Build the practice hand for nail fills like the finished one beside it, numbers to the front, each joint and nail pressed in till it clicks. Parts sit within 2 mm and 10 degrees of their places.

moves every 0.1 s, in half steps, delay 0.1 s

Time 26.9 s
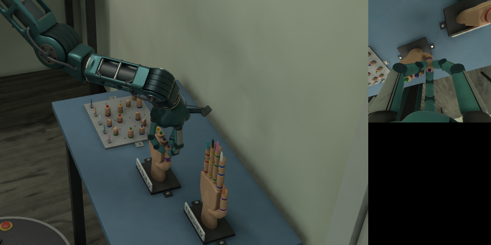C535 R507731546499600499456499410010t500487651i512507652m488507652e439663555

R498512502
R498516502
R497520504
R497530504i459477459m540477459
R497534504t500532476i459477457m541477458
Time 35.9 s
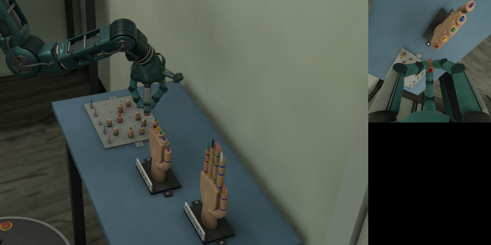C535 R494718574500600500412500453010t500488650i513507651m488507650e416682573

R519504471498514498500
R513508480498510498500t500536471i455475448m544476452
R505508491
R501504496500502500500
R500502500
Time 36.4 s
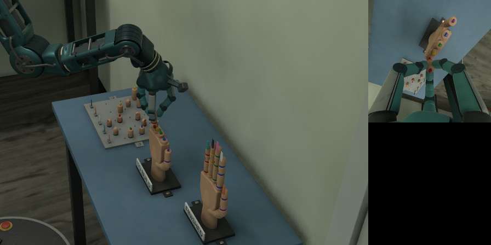C535 R497720569500600499408500460010t500488650i513507651m488507650e418681572

hold
hold
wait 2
R502504502496496501500i455475448m544476452
R504510503493492503500i455475448m544476452
R504510503i455475448m544476452
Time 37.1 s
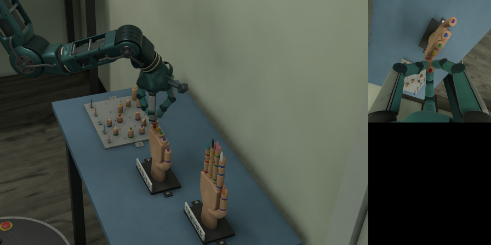C535 R497721569499600497409498458010t500488650i513507651m488507650e419681572

R502508500i455475448m544476452
R500508500500498500500m544476451
R498508500m544476451
R498512500i455475448m544476452
R500518500i455475448m544476452
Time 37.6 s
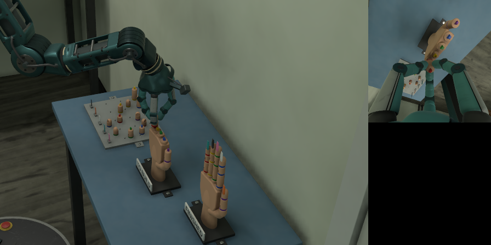C535 R497723569500600496410498456010t500488650i513507651m488507650e418681572

R500524500i455475448m544476452
R498530500i455475448m544476452
R498532500t500537470i456474450
hold
R500514500
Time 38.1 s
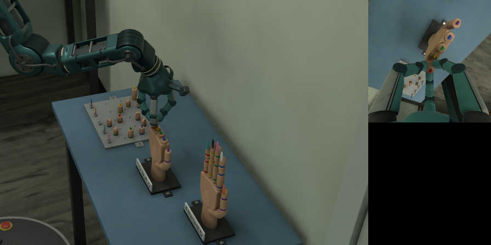C535 R497725569500600496410499456010t500488650i513507651m488507650e418681572

R500504500
R500502500
hold
hold
Rt500521487i472484479m527485480
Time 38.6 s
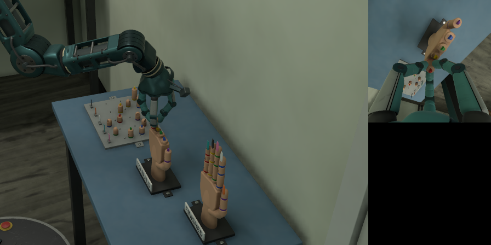C535 R497724569499600496410498456010t500488650i513507651m488507650e418681572

R500500500t500501500i499500500m501500500
R500498500t500499500i501500500m499500500
R500496500t500499500
R500490500500498500500t500499499i501500499m499500499
R500480502500494500500t500499499i501501499m499501499
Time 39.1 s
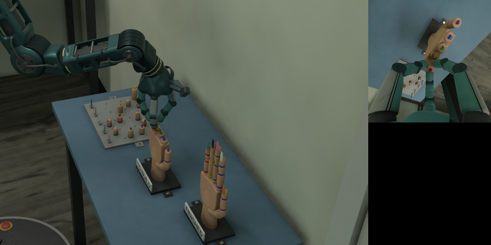C535 R497724569499600497410498456016t500485651i515509652m486508651e418681572

R497466506500488500500t500498499
R492460513500480500500t500499500m499501500
R486460526500472500500t500498501i502501501m498501501
R477464543500464500500t500497502m497502502
R466474562502454500500t500496502i503501502m497502502
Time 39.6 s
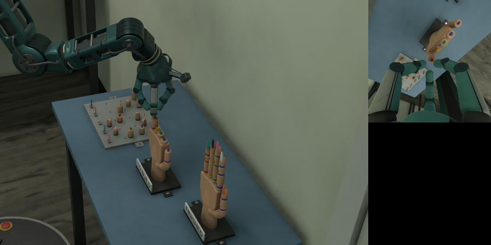C535 R494713575501600496422498437021t500482651i517510652m484509651e419680573

R458488578502442502500t500496501i502501501m497502501
R451508592502426502500
R446526601502414502500
R446544601502408502500
R449556597504406503500
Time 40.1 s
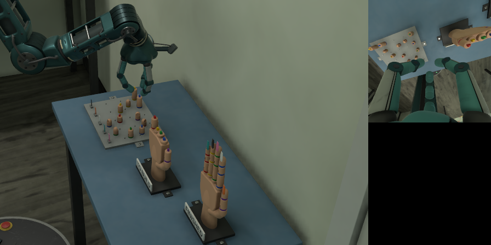C535 R481717600502600497483498401027t500478652i519511653m481511652e415682580

R454566588504410503500
R460572577502416502500
R468576564502424502500
R474574551502434502500
R482570536502446502500
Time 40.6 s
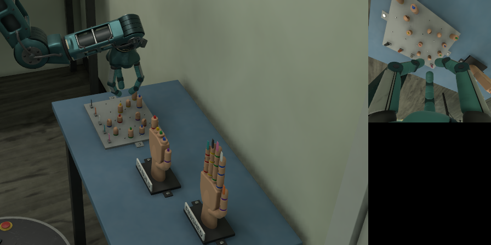C535 R471735619501600499551499414027t500478652i519511653m481511652e416681587

R486566524502456500500
R491556517502466500500
R495548509500472500500
R499540506500478500500
R500532502500484500500
